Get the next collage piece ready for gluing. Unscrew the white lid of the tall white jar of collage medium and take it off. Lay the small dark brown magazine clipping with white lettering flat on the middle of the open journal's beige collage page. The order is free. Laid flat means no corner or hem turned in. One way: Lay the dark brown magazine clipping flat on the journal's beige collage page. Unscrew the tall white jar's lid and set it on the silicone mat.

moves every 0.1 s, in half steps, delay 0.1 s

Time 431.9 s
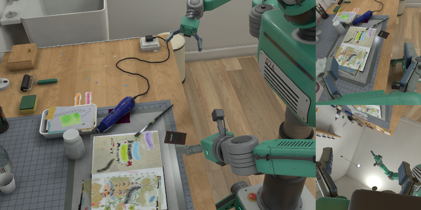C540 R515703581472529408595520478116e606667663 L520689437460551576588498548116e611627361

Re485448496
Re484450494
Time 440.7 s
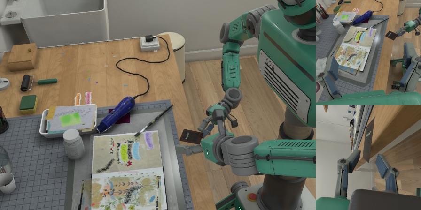C540 R530774529434517427511598513034e575730645 L520689437460551576588498548116e611627361

hold
R500496500500500500466
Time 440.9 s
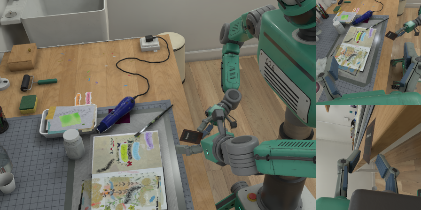C540 R530774529434517427511598513034e575730645 L520689437460551576588498548116e611627361

hold
hold
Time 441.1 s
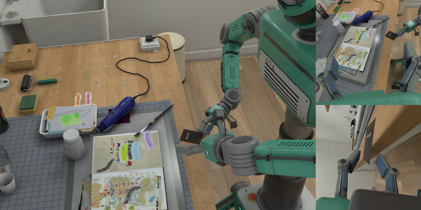C540 R530774529434517427511598513034e575730645 L520689437460551576588498548116e611627361

R503498501
hold
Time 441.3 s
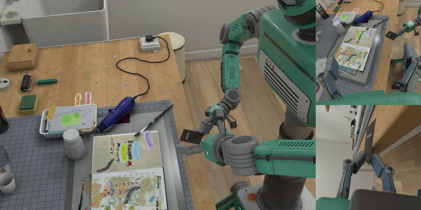C540 R530774529434517427511599513002e575730645 L520689437460551576588498548116e611627361

hold
hold
R503492501
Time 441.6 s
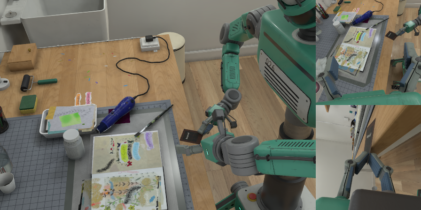C540 R530774529434517427511598513002e575730645 L520689437460551576588498548116e611627361

R503486501
R502474499
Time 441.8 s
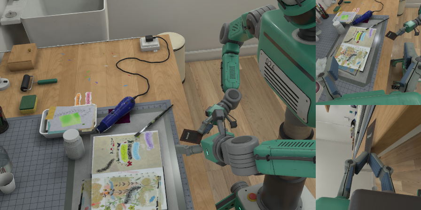C540 R530773529434517427511598513002e575730645 L520689437460551576588498548116e611627361

R499462498502500499500
R499454498503500496500e492484511
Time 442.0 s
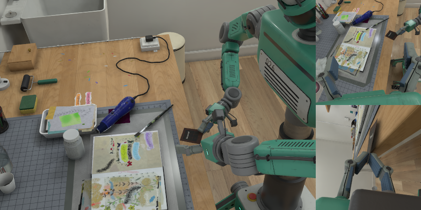C540 R530770529434518427511598513002e575729646 L520689437460551576588498548116e611627361

R498452496505500496500e489484510
R497460495
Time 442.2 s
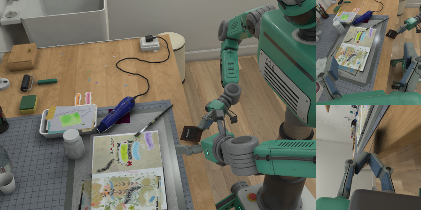C540 R530765528434520427514598515002e573726647 L520689437460551576588498548116e611627361

R496470495504500498500
R498484496
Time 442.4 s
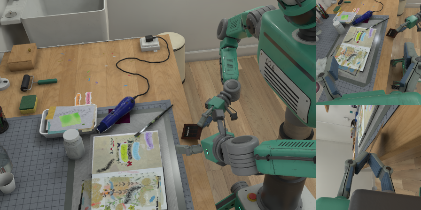C540 R529762528435521427514598516002e572726648 L520688437460551576588498548116e611627361

hold
hold
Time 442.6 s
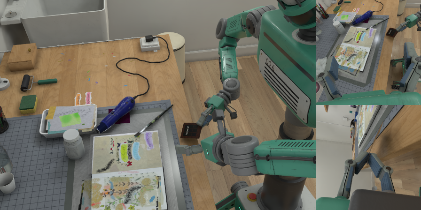C540 R529761527435522428514598517002e571725648 L520689437460551576588498548116e611627361

hold
hold
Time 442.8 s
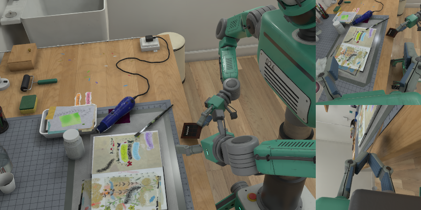C540 R529761527435522428514598517002e571725648 L520689437460551576588498548116e611627361

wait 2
R489488496501500497500
R474478492503500496500
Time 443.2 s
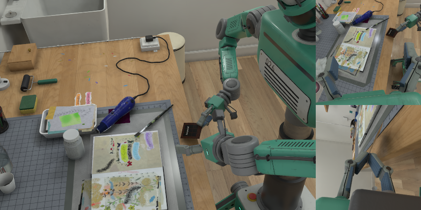C540 R529761527435522428515598517002e571725647 L520689437460551576588498548116e611627361

R448462484506500495500
R427452477509500491500
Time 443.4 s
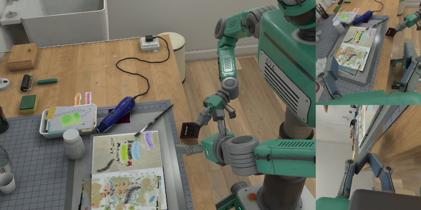C540 R527759527435523428516597517002e569725647 L520688437460551576588498548116e611627361

R411452471511500490500e422490475
R405462467511500490500e420494467
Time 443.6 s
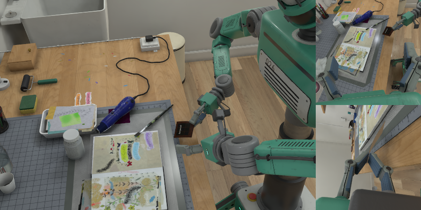C540 R517754524436528429519596521002e558723644 L520688437460551576588498548116e611627361

R401474463509500491500e419496459
R395484461509500491500e418496452
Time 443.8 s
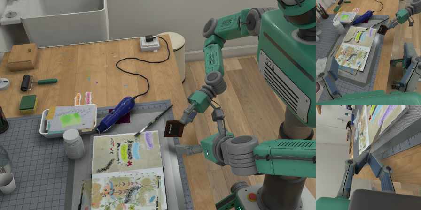C540 R510751521437532430521595524002e554723642 L520689437460551576588498548116e611627361

R395492459509500491500
R395494459507500492500
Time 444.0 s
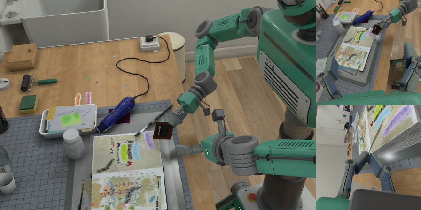C540 R499750517437536431524593527002e546723638 L520689437460551576588498548116e611627361

R395492459507500492500
R395492461509500491500e429480443
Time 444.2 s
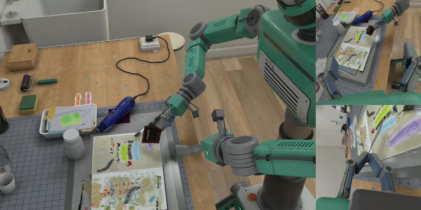C540 R488749512439539432526592529002e538722632 L520689437460551576588498548116e611627361

R402496464509500491500e435480442
R413502470509500491500e444480447
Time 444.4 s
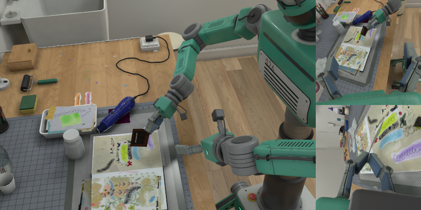C540 R474749507440544433529590533002e528719624 L520689437460551576588498548116e612627361

R440512484507500492500
R470524497506500495500
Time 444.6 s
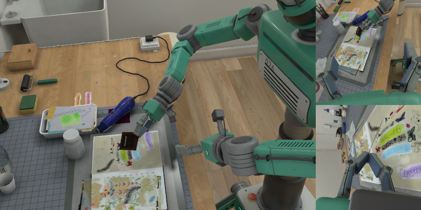C540 R465749504442548434532588536002e523717619 L520689437460551576588498548116e612627361

R498536510506500495500
R513540518
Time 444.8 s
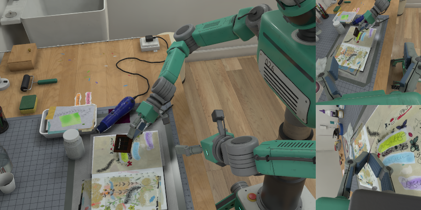C540 R463752504443550435533586537002e523717619 L520689437460551576588498548116e612627361

R515530517503502496500
R512520512
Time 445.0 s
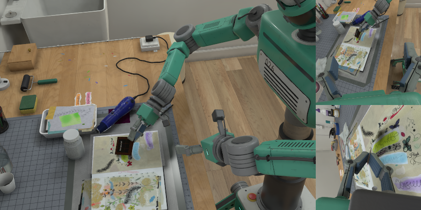C540 R464757506443552436535585539002e524718620 L520689437460551576588498548116e612627361

R506508504502500499500
hold
